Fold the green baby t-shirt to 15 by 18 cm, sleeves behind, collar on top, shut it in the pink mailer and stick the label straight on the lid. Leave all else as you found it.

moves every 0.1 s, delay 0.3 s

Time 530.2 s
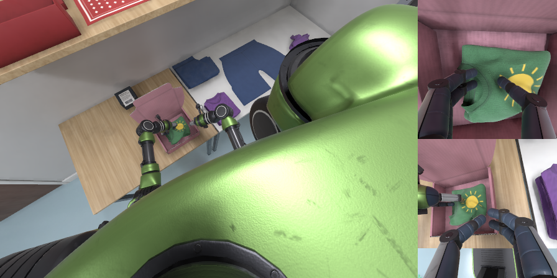C572 R480692337456583534581521555003t500489646i512509646m488509646e550651247 L436720334501598521587489548034t500526645i512474646m488475646e443653231

L499501499
L498501498
L496501496
L494501495
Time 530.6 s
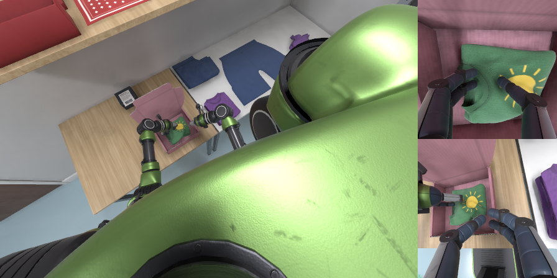C572 R480692337456583534581521555003t500489646i512509646m488509646e550651247 L436721334499599517587492549034t500526645i512474646m488475646e442653233

L494500495
L494500495
L495500496t500500501
L496500497
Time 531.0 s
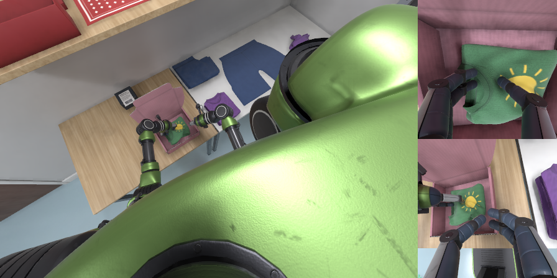C572 R480692337456583534581521555003t500489646i512509646m488509646e550651247 L435722333499599516587493549035t500526645i512474646m488475646e442653233

L497499498
Lt500499500
hold
hold
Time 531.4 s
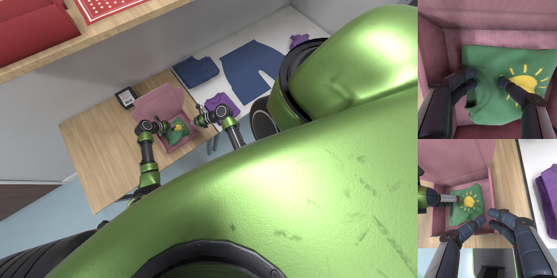C572 R480692337456583534581521555003t500489646i512509646m488509646e550651247 L433722332499599516587493549035t500527646i512474646m488475646e442653232

L501497499t500498499
L501494499
L500490499
L500486499
L500482499t500501500
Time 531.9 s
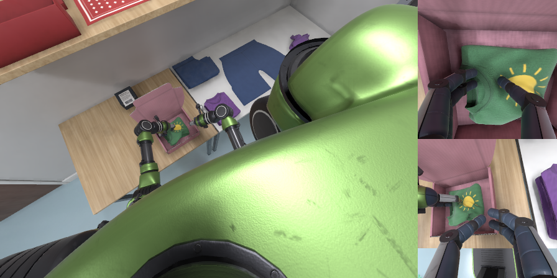C572 R480692337456583534581521555003t500489646i512509646m488509646e550651247 L432721332499599516587493549035t500527646i512474646m488475646e442653232

L500478499
L499477498501500499500
L498477498502500498500
L497477496502500498500
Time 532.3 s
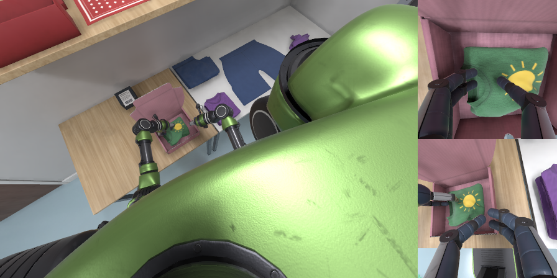C572 R480692337456583534581521555003t500489646i512509646m488509646e550651247 L433716332499599516587493549034t500526645i512474646m488475646e442653231

L496477495503500498500
L495477494503500497500
L494478494504500496500
L492479493504500496500
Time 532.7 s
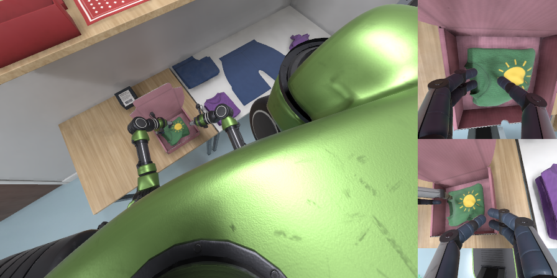C572 R480692337456583534581521555003t500489646i512509646m488509646e550651247 L432708331501598519587490548034t500526645i512474646m488475646e442654230

L491480492504500496500
L491483492504500496500
L492486492503500496500
L494489493503500497500
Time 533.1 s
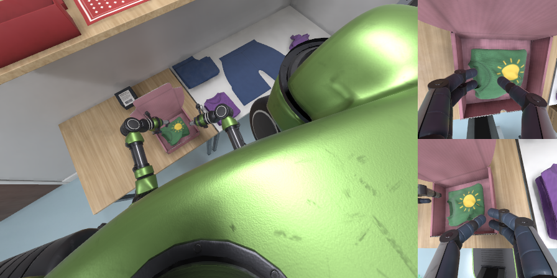C572 R480692337456583534581521555003t500489646i512509646m488509646e550651247 L429700329505597523586484548034t500526645i512474646m488475646e442654227

L495492495
L497495497501500499500
hold
hold
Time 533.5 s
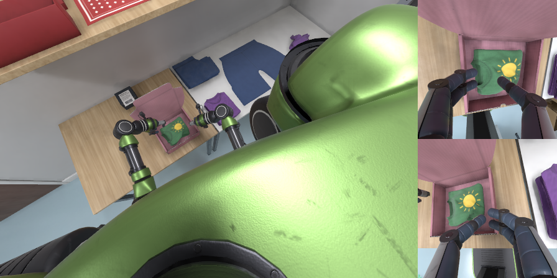C572 R480692337456583534581521555003t500489646i512509646m488509646e550651247 L427696327509596527586479547034t500526645i512474646m488475646e442655225

hold
R501497500501498500500t500496500i500505500m500505500 L499497496501500501500
R501495502502497499500t500487500i500513500m500513500 L497494493502502502500
R502491506503495498500t500485500i500515500m500516500 L494490490502503504500
R502489509504494498500 L491488488503505506500
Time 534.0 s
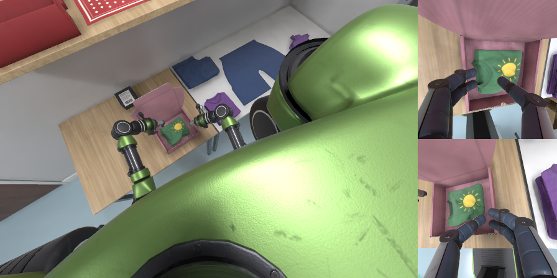C572 R480692337456583534581521555003t500489646i512509646m488509646e550651247 L426695326510596528585477547034t500526645i512474646m488475646e442655225

R501486512505492497500 L489485486504506508500
R500485514506491497500 L487483484505507509500
R499483516506490496500 L487481485505508509500
R499483517506490496500 L486482486505508509500
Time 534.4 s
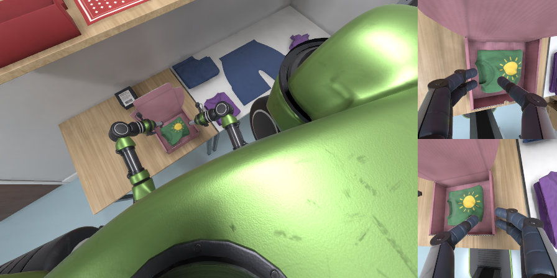C572 R480690339455583534578518559031t500475646i512523646m488523646e548652249 L424692324507595530588480544034t500526645i512474646m488475646e442655223

R498484518507490496500 L486483489505508510500
R497485518507490496500 L487484491505508510500
R496486518507490496500 L487484493505508510500
R495486518507489496500 L488485494506508510500
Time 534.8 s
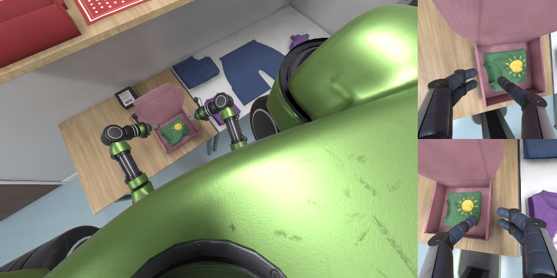C572 R480684344455582535571510569035t500473646i512525646m488526646e545654256 L419686319500593536593487534034t500526645i512474646m488475646e444655219

R494488518507489496500 L488487496506508510500
R494489518506489496500 L488488497506508510500
R493489518506490496500 L488489499505508509500
R493490519507490496500 L489490500505508509500
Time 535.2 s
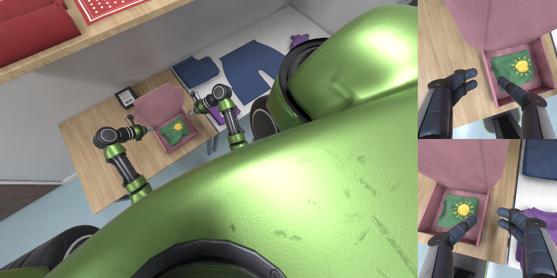C572 R478679351454581536562500578035t500473646i512525646m488526646e542655265 L414680316492590542597497524034t500526645i512474646m488475646e444655218

R492491519507490496500 L489491502505508510500
R491493519507490496500 L489491503505508510500
R491493519507490496500 L489492505505507510500
R490494519507490496500 L489494507504508509500
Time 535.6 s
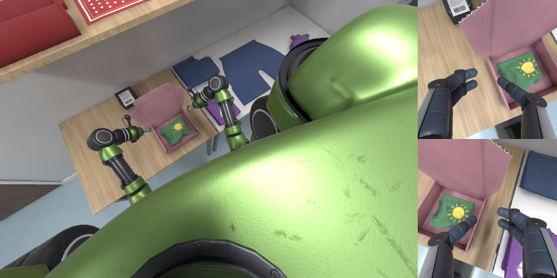C572 R476676358453580537551491585035t500473646i512525646m488526646e539656275 L409676316487586550599507514034t500526645i512474646m488475646e444655218

R489495520506491496500 L488495510503508508500
R487495521506491496500 L486495514501509508500
R486496522506492497500 L484496519500508508500
R485496522506492497500 L484496523499508508500
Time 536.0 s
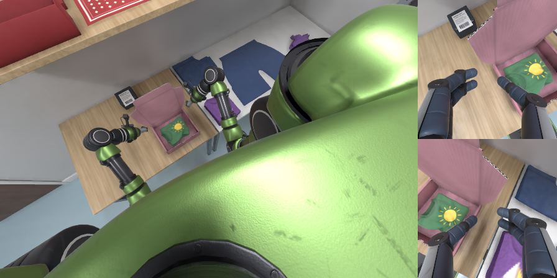C572 R473673365453579538539481590035t500473646i512525646m488526646e535655284 L405673318482581556598518505034t500526645i512474646m488475646e443655219

R485497520506493497500 L485497523499508506500
R487497517505494498500 L487497521499507505500
R490498512504495498500 L490498517500505504500
R493499508503497499500 L493498512500503504500
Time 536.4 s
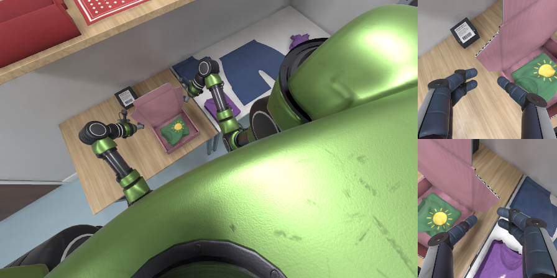C572 R468672373452579538529473592035t500473646i512525646m488526646e531653293 L400672325480578559596528495034t500526645i512474646m488475646e439654226

R496499504 L496499506
R499499501501499500500 L499499502500501501500
hold
hold
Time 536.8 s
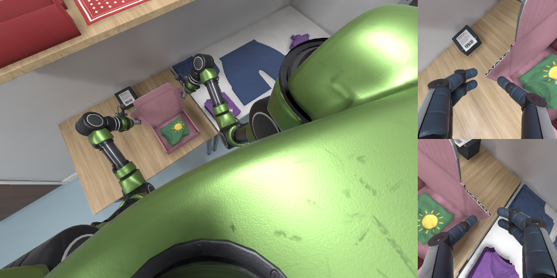C572 R464670383451578539522468592035t500473646i512525646m488526646e529650303 L397670336480578560594533489034t500526645i512474646m488475646e435651237

hold
R496499497 L504499502
R491499494 L508499505
R486498491500500499500 L512499509499501500500
R483498489 L515499511
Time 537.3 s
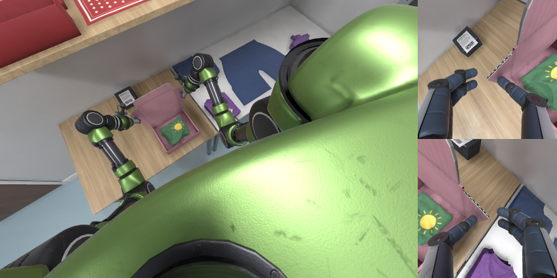C572 R463672379451578539521467592035t500473646i512525646m488526646e528651299 L395671332480578560593534487034t500526645i512474646m488475646e434652233

R484498489499500499500 L514499510499499499500
R486499490498501500500 L513499508499497497500
R490500492496504502500 L509499505500494494500
R494500494494508503500 L507500503501492493500
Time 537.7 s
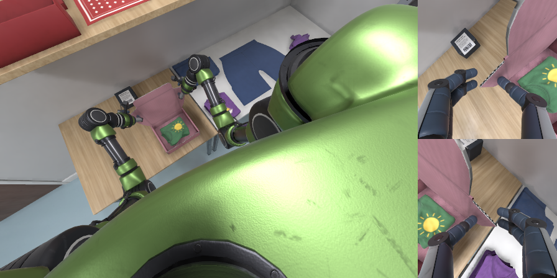C572 R459671377452578539521466592035t500473646i512525646m488526646e527651299 L399671335480578559593534487034t500526645i512474646m488475646e434652235

R497501495492510504500 L504501501501490492500
R499500496492510504500 L503501500501490491500
R499500497492510504500 L502500499501490491500
R500500498493511504500 L502499498501490492500
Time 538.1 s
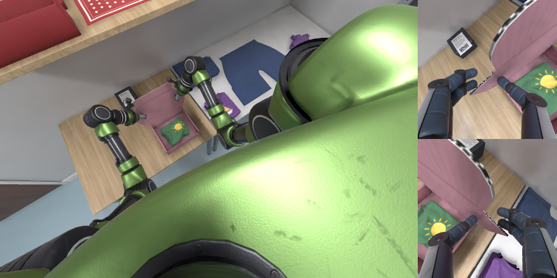C572 R455670379452579538525471592035t500473646i512525646m488526646e526650303 L403670343481579558596529492034t500526645i512474646m488475646e435650240

R500499498493511504500 L501498498501489492500
R501498498493511504500 L501498497502489492500
R502497498493511504500m500499501 L501497497502489492500
R502497497493511504500 L501497497502489492500
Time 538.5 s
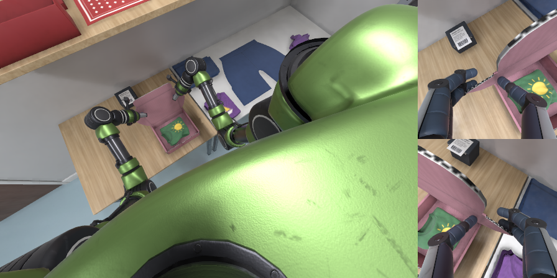C572 R454672373454581536538481590035t500473646i512525646m488526646e526652297 L403672338482581556598518505034t500526645i512474646m488475646e435652234

R502497497493511504500m500498500 L501497497501489492500
R502497497493511504500 L501497497501489492500t500499500m500501500
R502497498493511504500m500497499 L501497497501489492500
R502497498493512504500m500496499 L502497497502489492500
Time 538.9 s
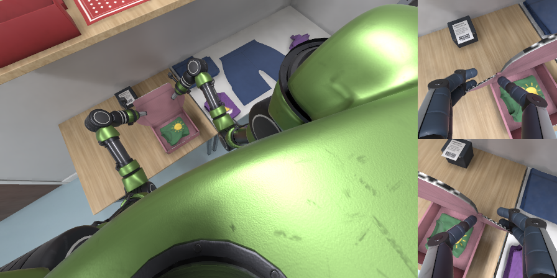C572 R455670378455582535551491586036t500473646i512525646m488527647e528651301 L404670342483582555598508518036t500527645i512474646m488474647e436651237

R502497497493512504500 L502498497502488493500t500498500
R502497497494512504500t500502499 L502498498501488493500m500503499
R502498496494512504500m500496499 L503498498501488493500
R502498496494513504500 L503498498501488492500t500498500
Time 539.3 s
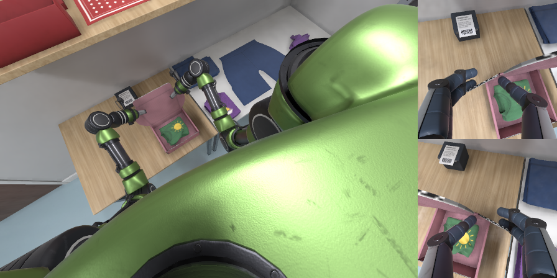C572 R455669377456583534562501579037t500472646i512525646m488527647e529651299 L404669342484583553595499531037t500527646i512474646m488473647e437652236

R501498496493513504500t500502500m500495499 L503498497501487492500m500504499
R501498496493513504500t500502500 L502498497501487493500t500498500
R500498496493512504500t500502500 L503498497502488493500
R500498496494512504500t500502500m500495498 L503498497502488493500m500504499
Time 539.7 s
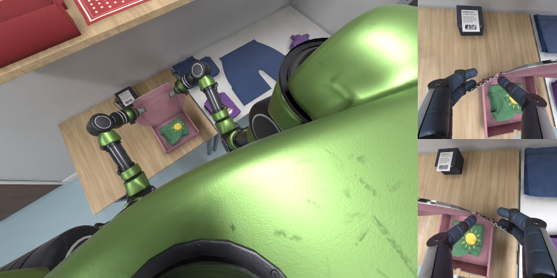C572 R456670371457584533572510569036t500473645i512525646m488527647e530653292 L405670336484584552590490543036t500526646i512474646m488473647e438654229

R500498496494513504500 L504498498502488493500
R500498496494513504500 L504498498501487493500m500505499
R500498495494513503500 L504498499501487493500
R499498495495513503500 L505498499501488494500t500501499
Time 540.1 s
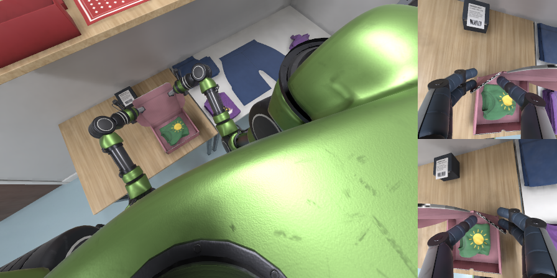C572 R456670370458585532580518557035t500474645i512525646m488526647e531654290 L405670336484585551581482556034t500525646i512474646m488474647e440654226

R499498495495511503500t500499500 L505499499502489494500
R499499495496510503500 L504499499502490495500t500502500
R499499496497508503500t500497501 L504499499501492496500t500503501
R499499497498506502500 L503499499501495497500
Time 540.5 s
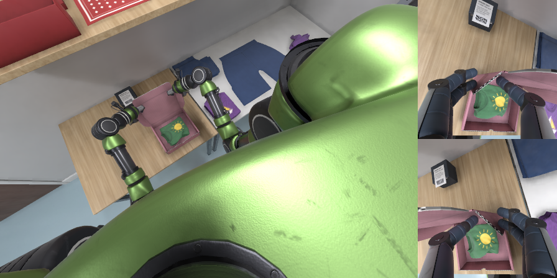C572 R456669369460585533587525542032t500476645i512525646m488525646e532654287 L406669335484586549570475567032t500524645i512474646m488475647e441655224

Rt500496501 L503499499500497498500t500504501
Rt500495501 L502499500
R500499498t500495501 Lt500504501
Rt500495501 L501499500t500505501
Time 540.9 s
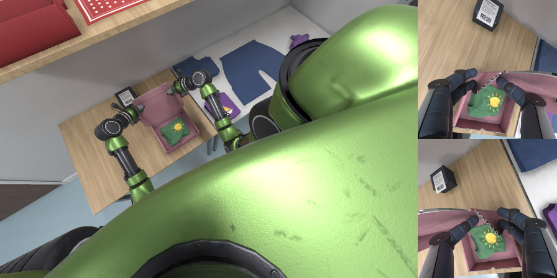C572 R455669368460586533590529532032t500476645i512525646m488525646e533655284 L407669335483586549562471573032t500524645i512474646m488475647e443655223

Rt500495501m500497500
Rt500495501
Lt500504501
hold
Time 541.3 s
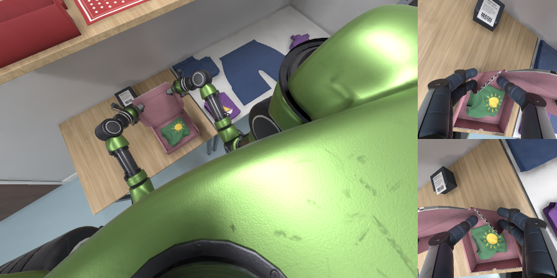C572 R455669368460586533590530531033t500475645i512525646m488525646e534655284 L408669335483586548561471574034t500525645i512474646m488475647e443655222

R500500498499501500500m500496499 L501499499501499500500
R500500498499502500500 L501499499500498500500m500505498
R500499498499503500500 L502499499500497500500
R499499497500503500500 L503499500500497500500
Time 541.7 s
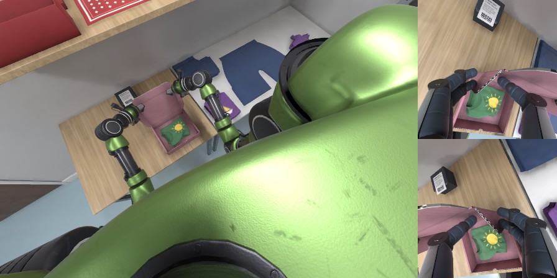C572 R455669368460586533590530531036t500473646i512525646m488526647e534655284 L408669335483586548561470574035t500526645i512474646m488475647e443655223

R499499497500504500500m500495498 L503500500500496499500m500504499
R498499496499504501500t500497500 L504499500500496499500
R498499495499504501500 L504499500500495499500m500503499
R497499495499505500500 L505499500500496499500
